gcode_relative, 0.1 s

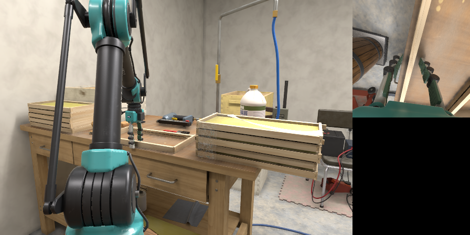R 733 310 19, 1 0 -100, 100 3 1, 48. Camera -113 -411 356, 85 50 -19, 50 -86 -1

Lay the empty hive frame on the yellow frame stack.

G91 G1 X-0.3 Y0.0 Z-0.1 A0.2 B0.2 C0.5 S8.1
